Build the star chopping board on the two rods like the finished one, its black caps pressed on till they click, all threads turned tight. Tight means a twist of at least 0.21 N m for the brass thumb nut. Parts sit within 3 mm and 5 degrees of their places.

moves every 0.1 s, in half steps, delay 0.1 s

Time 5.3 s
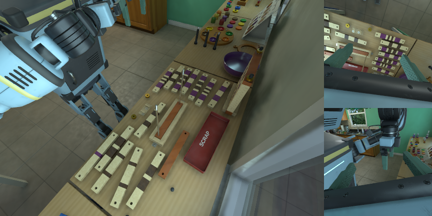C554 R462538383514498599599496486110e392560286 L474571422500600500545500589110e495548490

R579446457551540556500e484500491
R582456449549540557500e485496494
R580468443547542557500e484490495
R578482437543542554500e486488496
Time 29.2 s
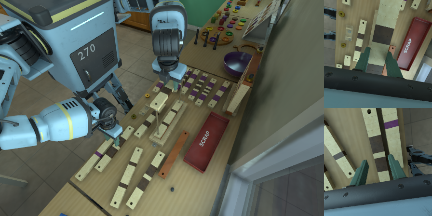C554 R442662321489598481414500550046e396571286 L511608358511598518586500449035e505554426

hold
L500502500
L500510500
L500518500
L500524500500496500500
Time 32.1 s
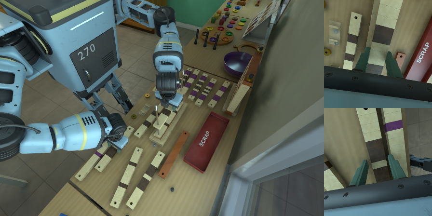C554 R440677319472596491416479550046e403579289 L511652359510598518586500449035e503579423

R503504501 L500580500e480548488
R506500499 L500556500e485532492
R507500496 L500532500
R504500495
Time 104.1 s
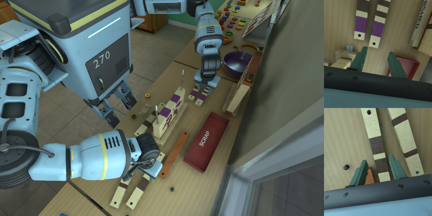C554 R484663285489598482414500551048e423573274 L561653393512598517584499446048e543564454

L545542583500502500500e503518560
L544538576499502498500e500516555
L534528559
L520518537
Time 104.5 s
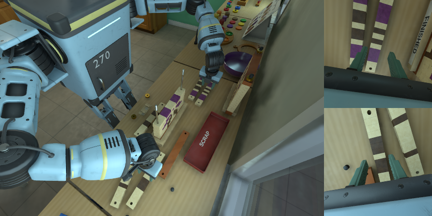C554 R484663285489598482414500551048e424573274 L571661411513598517583499445048e543568465

L509508516
L502502504
L500500500502502499500
hold
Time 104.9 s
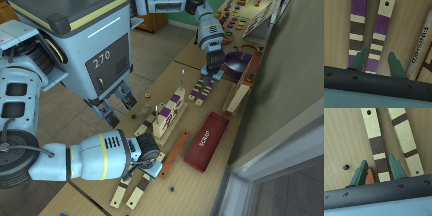C554 R484663285489598482414500551048e424573274 L573663414513598517583499444048e543569467

L500502500500500500500
L500518500
L500538500
L499554498500502500500e499546494
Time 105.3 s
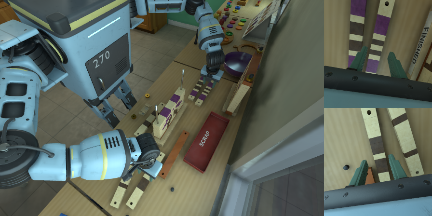C554 R484663285489598482414500551048e424573274 L573665414513598517583499444048e543571466

L499558498
L500548500
L502532499500500500500
L500524500
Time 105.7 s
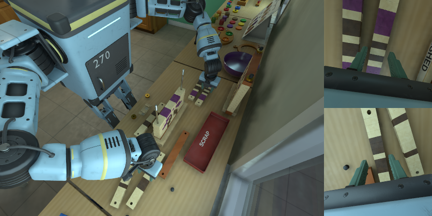C554 R484663285489598482414500551048e424573274 L573676414513598517582499443048e543579464

L498520501
L500512500
hold
hold
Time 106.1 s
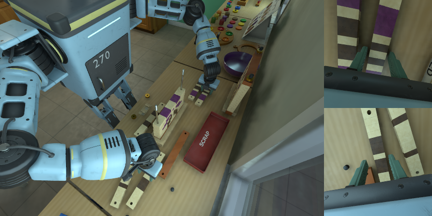C554 R484663285489598482414500551048e424573274 L573680414513598517582499443048e542581463

hold
L500500500500500500460
L500500500500500500460
L500500500500500500460
L500500500500500500490
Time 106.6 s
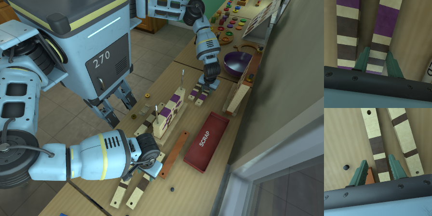C554 R484663285489598482414500551048e424573274 L573680414513598517582499443035e542581463

L500488500500500500490
L500466500500500500490
L499440494
L495418482e504452507
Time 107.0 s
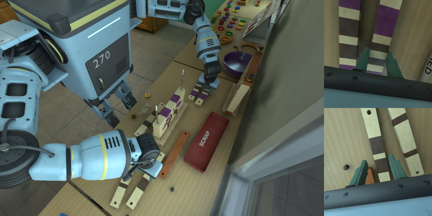C554 R484663285489598482414500551048e424573274 L573675414513598517582499443035e543577465

L489410463e504448491
L484418445501498502500e503460471
L478428435e500468459
L477428428500498500500e499468453
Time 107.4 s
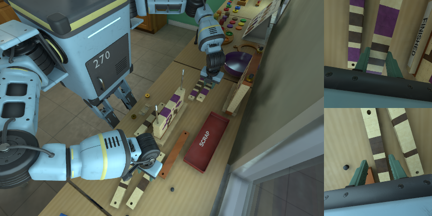C554 R484663285489598482414500551048e423573274 L570657405512598517583499444035e543567460

L474430430e497470452
L468430433500498500500e496470454
L462428439500498500500e492464456
L453432443501498502500
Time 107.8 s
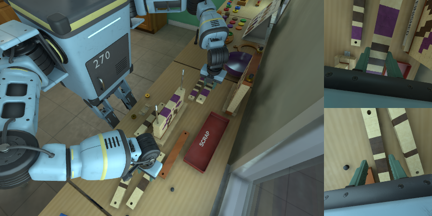C554 R484663285489598482414500551048e424573274 L564641389512598517584499445035e542560450

L448428446
L442432452
L438434456500498500500
L432436462e484460470
